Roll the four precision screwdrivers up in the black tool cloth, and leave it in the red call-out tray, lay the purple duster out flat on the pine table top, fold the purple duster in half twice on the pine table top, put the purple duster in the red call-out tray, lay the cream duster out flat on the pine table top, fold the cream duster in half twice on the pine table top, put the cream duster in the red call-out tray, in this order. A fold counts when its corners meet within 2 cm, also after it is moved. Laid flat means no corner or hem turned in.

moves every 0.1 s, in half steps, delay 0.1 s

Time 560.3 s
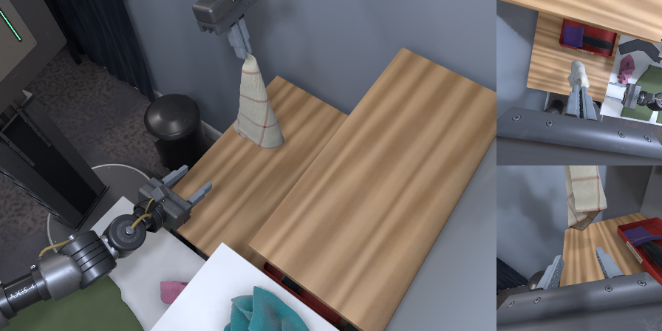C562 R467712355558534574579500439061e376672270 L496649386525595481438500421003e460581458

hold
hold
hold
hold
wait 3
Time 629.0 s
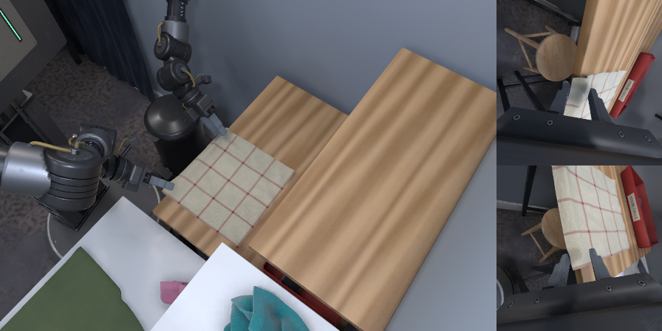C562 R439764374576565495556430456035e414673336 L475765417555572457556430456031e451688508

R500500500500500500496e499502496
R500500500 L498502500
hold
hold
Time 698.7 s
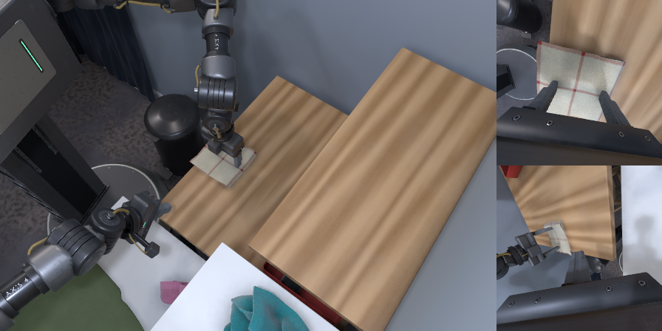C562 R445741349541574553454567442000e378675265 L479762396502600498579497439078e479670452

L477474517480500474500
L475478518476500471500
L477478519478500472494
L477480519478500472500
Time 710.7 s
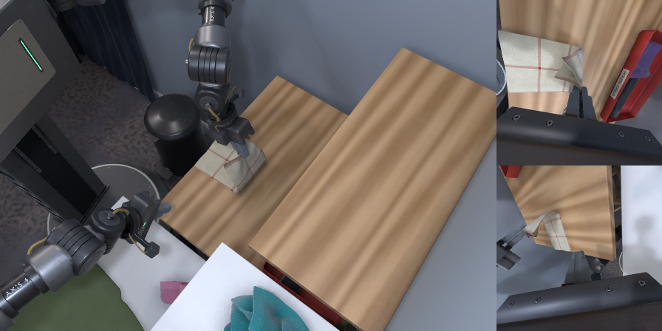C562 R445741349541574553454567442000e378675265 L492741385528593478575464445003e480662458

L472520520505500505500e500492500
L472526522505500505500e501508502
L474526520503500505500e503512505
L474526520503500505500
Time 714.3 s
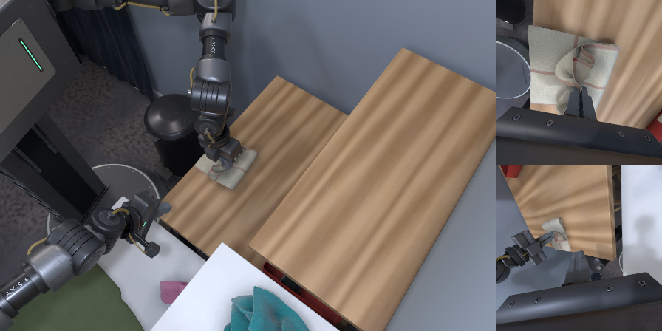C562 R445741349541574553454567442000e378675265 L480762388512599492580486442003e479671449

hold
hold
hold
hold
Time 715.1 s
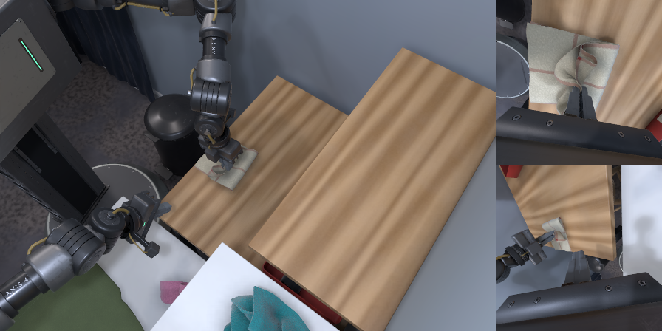C562 R445741349541574553454567442000e378675265 L480762387512599491580485442003e479672449

L495500478497500495500
L495502480497500497500e498494483
L496502483497500497500e498498485
L496500483497500495500
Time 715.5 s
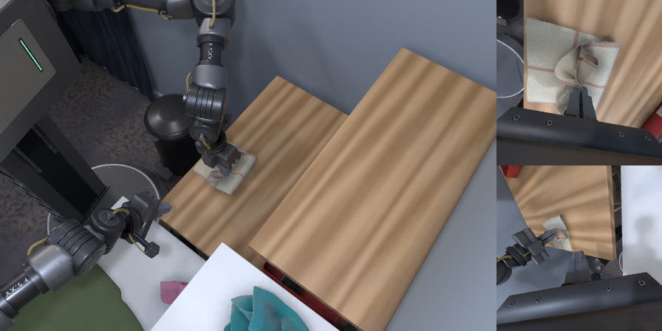C562 R445741349541574553454567442000e378675265 L479763383514598489579482442003e478672446

L496500484497500495500
L497502489
hold
L498500500
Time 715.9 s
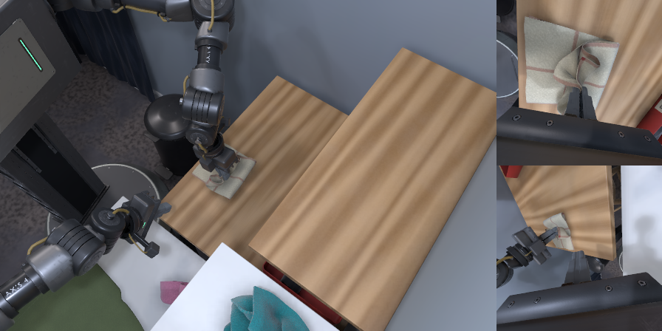C562 R445741349541574553454567442000e378675265 L479763380517598487579479442003e478672444

hold
hold
hold
L498496510503500505500
L495494519506502508500
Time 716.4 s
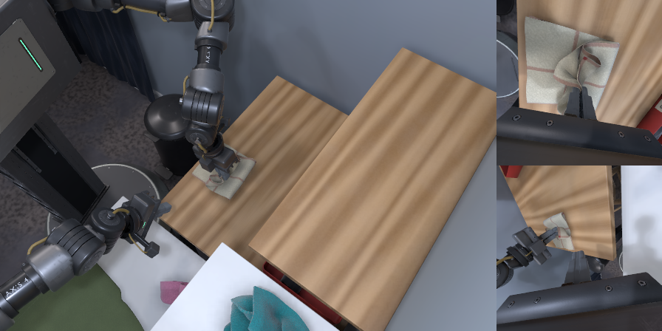C562 R445741349541574553454567442000e378675265 L478763380517598488579479442003e478672444

L494492523508502510500
L492492523508502510500
L492492523508502510500
L492494523506502510500
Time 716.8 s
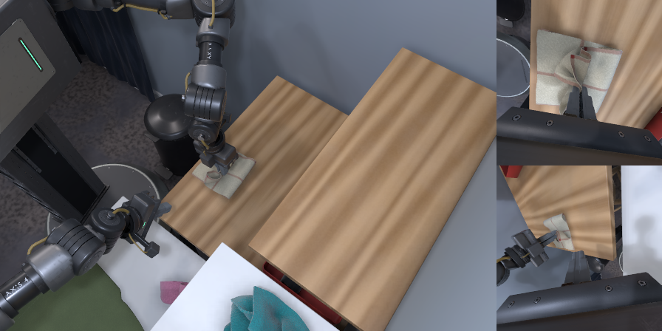C562 R445741349541574553454567442000e378675265 L477761384511599492579486441003e478671445

L490496524506500508500e502486507
L490498524506500508500e501484502
L489498520505500505500e501484502
L490500516503500503500e501486502
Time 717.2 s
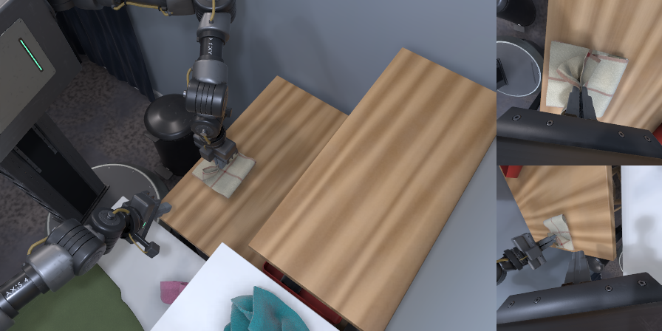C562 R445741349541574553454567442000e378675265 L475761389504600496580494440003e479667447

L488502514501500502500e501492502
L489500512501500502500
L494500509
hold
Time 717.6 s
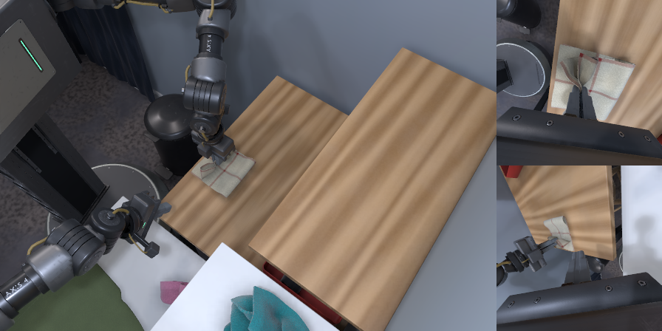C562 R445741349541574553454567442000e378675265 L473761392503600497580496440003e479666448

hold
hold
hold
L497502505
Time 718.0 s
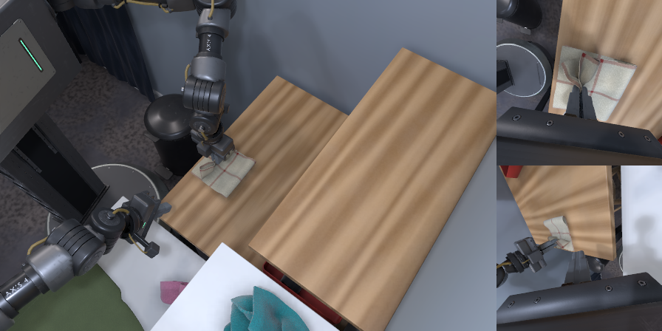C562 R445741349541574553454567442000e378675265 L473761392503600498580496440003e479666448

L491502510
L491504512499500498500
L491504512
L489506512499500498500
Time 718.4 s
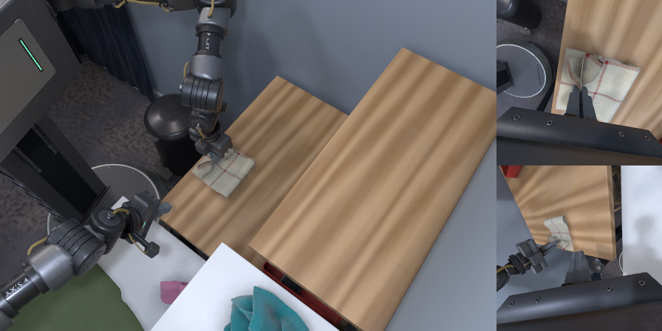C562 R445741349541574553454567442000e378675265 L471761394504600497580495440003e479667450

L489506510499500498500
L489506510497500497500
L492506508497500497500
L494504507499500498500
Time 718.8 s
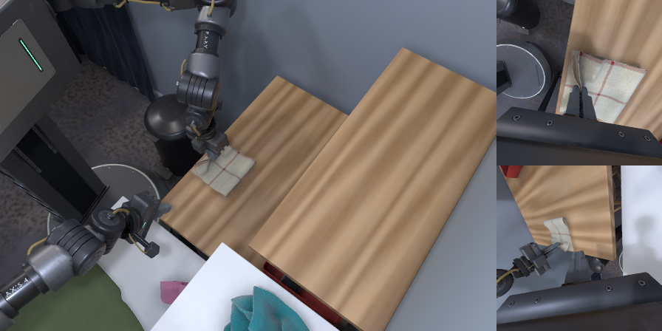C562 R445741349541574553454567442000e378675265 L469763396506600495580492440003e479668453

hold
hold
hold
hold
L498500500500500500510
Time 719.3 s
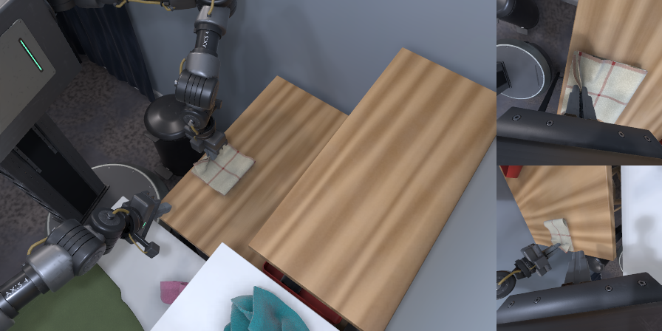C562 R445741349541574553454567442000e378675265 L469763396507600495580492440003e479668453

L498500500500500500517
L498498500
L498498501
L492498506498500500500
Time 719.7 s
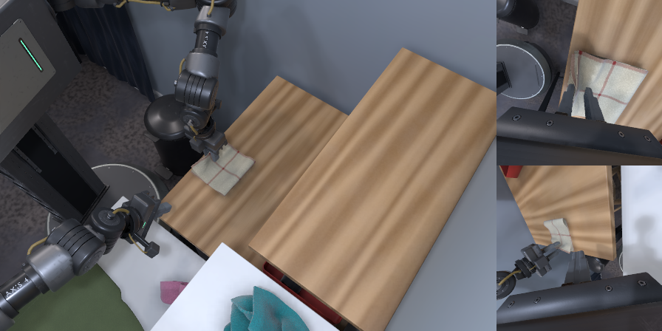C562 R445741349541574553454567442000e378675265 L469763396507600495580492440020e479668453

L487498511
L484498513499500498500
L484498513
L484500513
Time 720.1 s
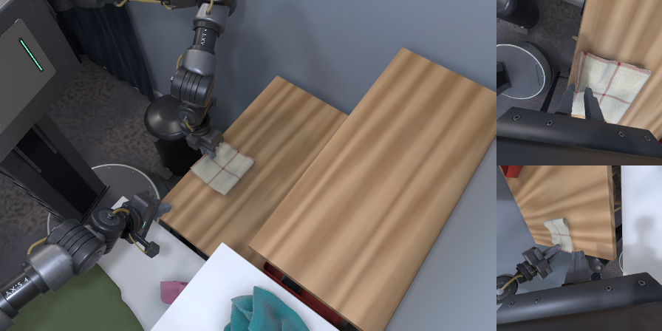C562 R445741349541574553454567442000e378675265 L466762398508600494579490440020e479668454

L484498513498500500505
L490484508
L495470505500500500510
L498460501
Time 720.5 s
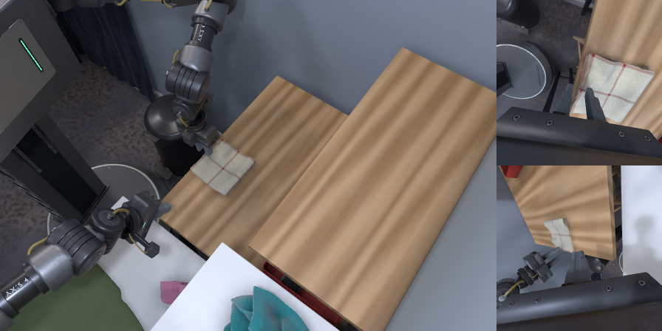C562 R445741349541574553454567442000e378675265 L464760400508599493579489440029e479668456

L498462500e500458494
L500476500e500466494
L500490500
hold
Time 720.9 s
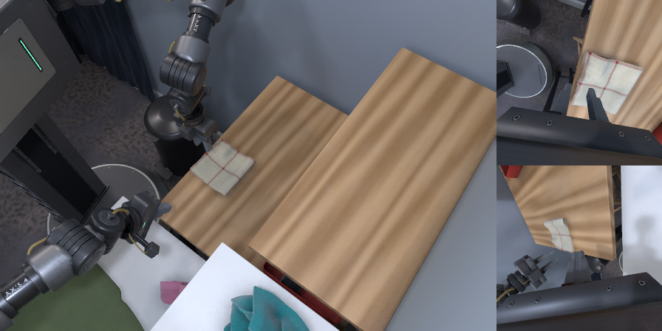C562 R445741349541574553454567442000e378675265 L463754401508599494579490440030e480661456

hold
hold
L505502497494500507506
L510504494486502513512
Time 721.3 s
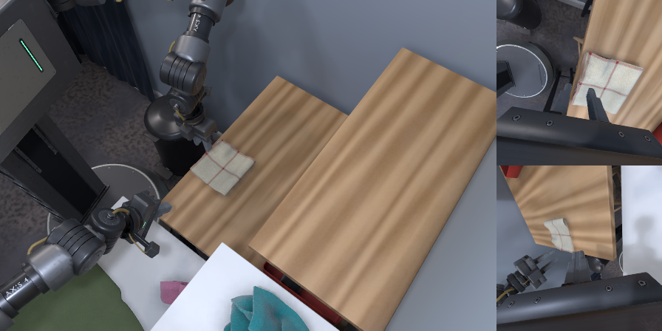C562 R445741349541574553454567442000e378675265 L464754400506599492579490440030e480661457

L513504497483502516500
L513504497483502516517
L514504495483502516500
L512502493483502518506
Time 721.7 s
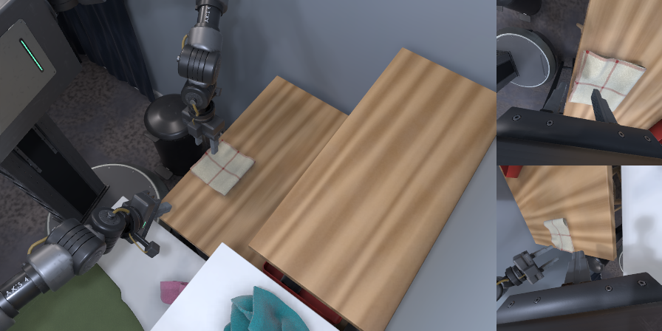C562 R445741349541574553454567442000e378675265 L467755399495598481580492440048e479665468

L512504495483502518500
L514504495483502516506
L513504497483502516500
L511504497483502516506
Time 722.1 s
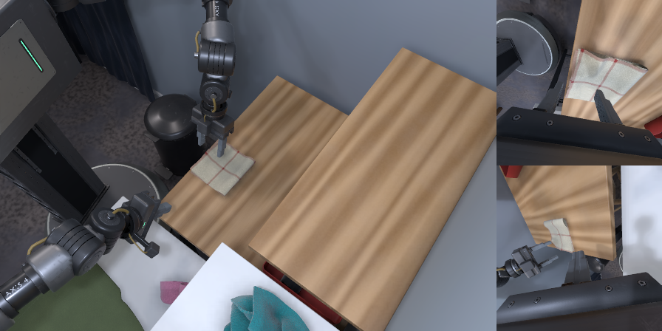C562 R445741349541574553454567442000e378675265 L469756398484594471579495439060e478668475

L512504495483500516500
L512504495483500516506
L514502495483502516500
L512504495483502518506
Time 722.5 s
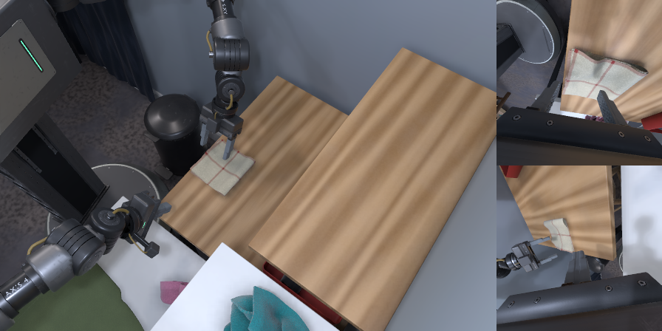C562 R445741349541574553454567442000e378675265 L471757397473588461579498439072e477672480

L514504495483502518500
L512504495483502516500
hold
hold
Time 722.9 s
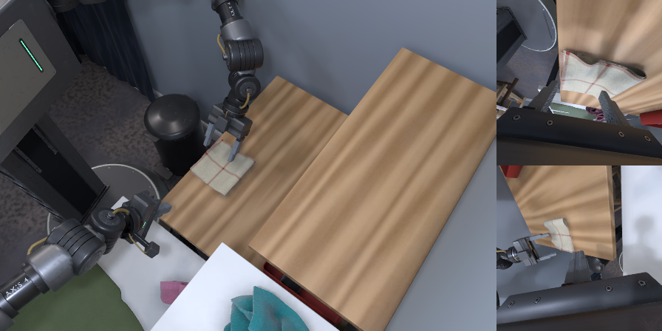C562 R445741349541574553454567442000e378675265 L474757396462579452579500438078e476676482

hold
hold
hold
L501502496510500494495e507484481
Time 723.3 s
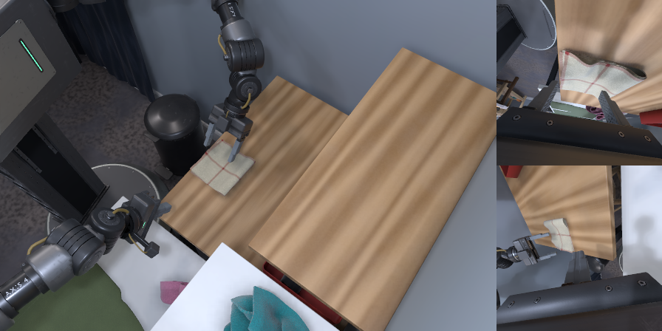C562 R445741349541574553454567442000e378675265 L474757396462579452579500438078e476676483

L502504492518500486500
L501504488523500481494
L501504490526500480494
L501504490526500480500
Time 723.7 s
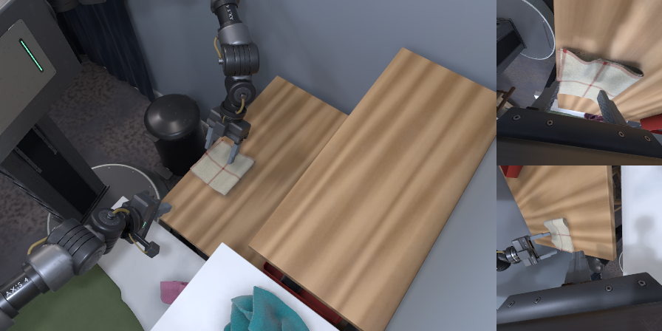C562 R445741349541574553454567442000e378675265 L474758394472589464579500438067e478672475

L501506490526500480494
L501506490523500481500
L501504490523500481494
L501504490525500482500
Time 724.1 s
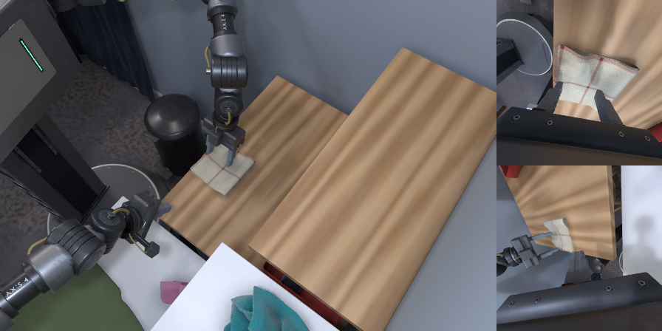C562 R445741349541574553454567442000e378675265 L474759392484597480579500438055e480668462

L501506490526500480494
L501506490526500480500
L500506492523500481496
L501510494515500489500
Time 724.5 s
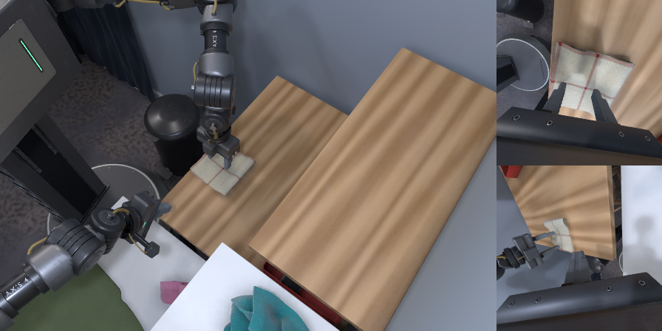C562 R445741349541574553454567442000e378675265 L475761390498600497579500438045e479665447

L500514498
L500516500
L500514500
L500512500
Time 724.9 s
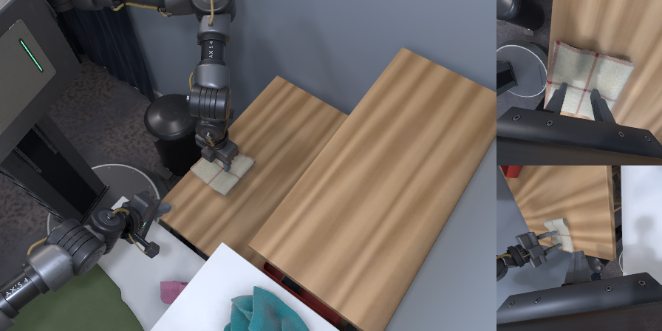C562 R445741349541574553454567442000e378675265 L475764390499600500579501438045e478667444

L498508500
L498506500
L500506500
hold
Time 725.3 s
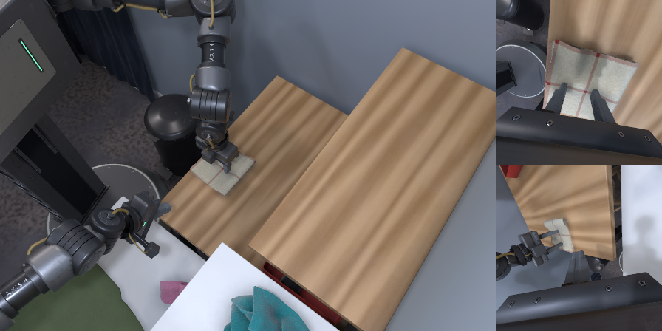C562 R445741349541574553454567442000e378675265 L475765390499600500579500438045e478668444

L500504500
Le500494494
hold
hold
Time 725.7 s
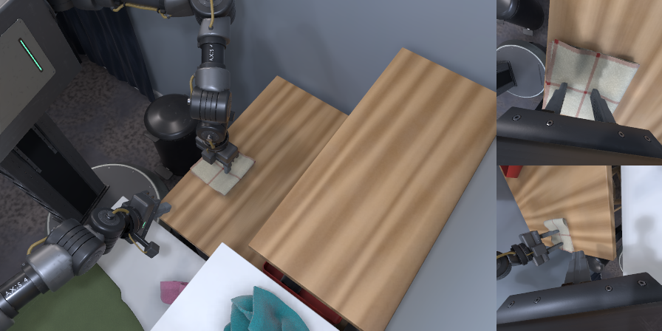C562 R445741349541574553454567442000e378675265 L475765390499600500579500438045e478668444

L500504502
hold
hold
L497504505
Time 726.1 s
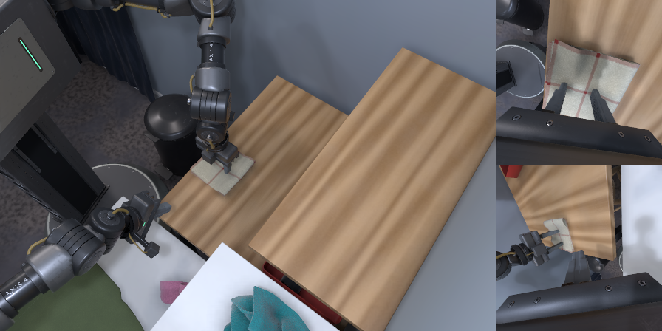C562 R445741349541574553454567442000e378675265 L475765390499600500579500438045e478667443

L496504509
L495504511
L495504511
L495504511
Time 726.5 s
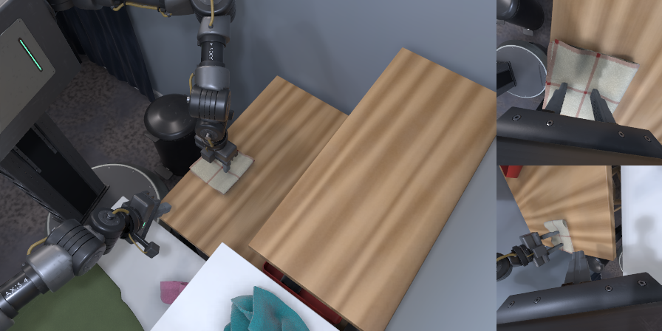C562 R445741349541574553454567442000e378675265 L474765391499600500579500438045e478667445

L493504511500500498500
L493506511
L495506511
L495506513
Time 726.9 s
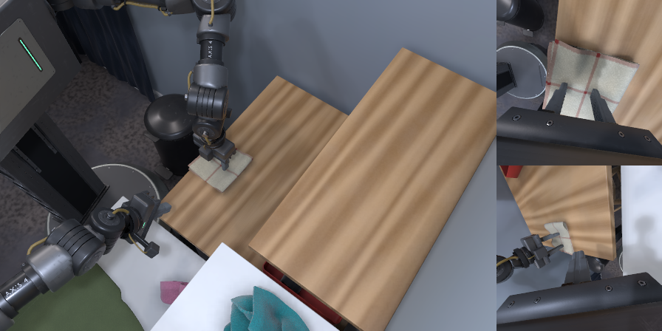C562 R445741349541574553454567442000e378675265 L473765393500600500579499438044e479667446

L495506513
L495506511
L495506511
L495506511
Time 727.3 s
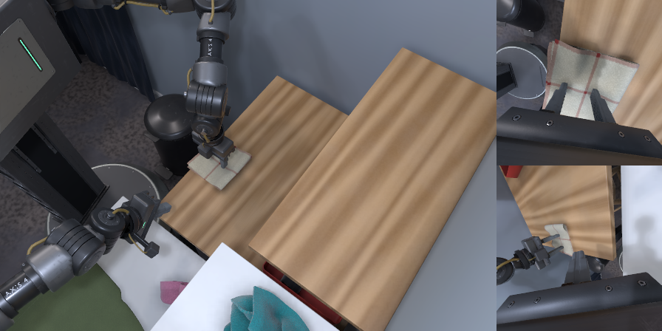C562 R445741349541574553454567442000e378675265 L472765395500600500579499438044e479667448

L495506511
hold
hold
hold
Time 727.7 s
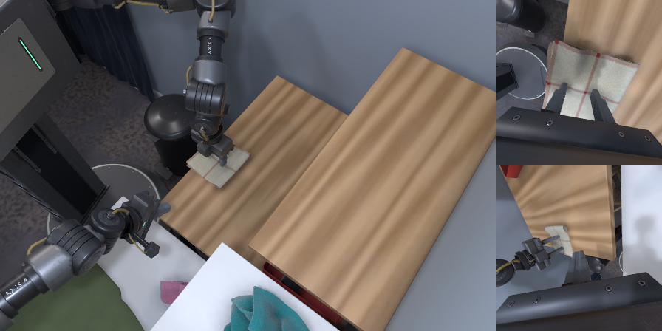C562 R445741349541574553454567442000e378675265 L471765396500600500579500438044e479667449

L499500504
L499492504500498500503
L501486504
L501480504500500500500
L499480504
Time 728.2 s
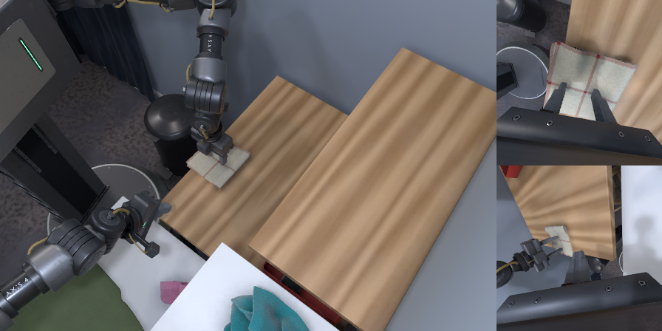C562 R445741349541574553454567442000e378675265 L472764396500600500579500439047e479667449

L497482503
L496486509494500492500
L494486515486500482500
L491488518483500477500
